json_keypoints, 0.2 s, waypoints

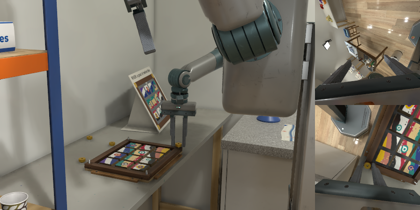R 340 -418 44, 0 0 -100, 100 8 0, 32. L 273 261 519, -41 65 -64, -1 -70 -71, 128. Base. Camera 35 999 539, 26 -94 -23, -96 -27 1
{"right": {"points": [339.9, -417.8, 163.8, 313.9, -419.8, 43.9, 365.4, -415.5, 43.8]}, "left": {"points": [322.8, 182.8, 595.1, 272.5, 209.0, 466.0, 273.5, 312.8, 571.5]}, "base": [0.0, 0.0, 0.000]}

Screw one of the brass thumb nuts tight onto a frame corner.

{"right": {"points": [340.1, -417.7, 163.3, 316.6, -436.4, 43.4, 362.8, -398.7, 43.3]}, "left": {"points": [323.0, 182.9, 595.1, 272.7, 209.0, 466.0, 273.7, 312.9, 571.4]}, "base": [0.0, -0.1, 0.000]}
